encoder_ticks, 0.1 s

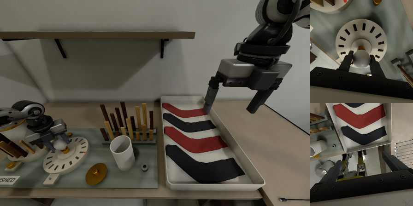R joints 130 51 -102 115 -60 97 -117, 353 -197 375, 0 0 -100, 0 -100 0, 110. L joints 72 78 -86 94 -95 76 -124, 401 449 110, 0 0 -100, 63 -77 0, 44. Torso joints 438. Base. Camera 128 2 548, 82 2 -58, 2 -100 0
3522,2631,889,3354,1368,3157,716,110,2869,2938,1064,3119,971,2917,635,44,438,0,0,2048

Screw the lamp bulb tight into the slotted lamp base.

3522,2631,889,3354,1368,3157,716,110,2861,2937,1073,3119,969,2919,333,42,438,0,0,2048
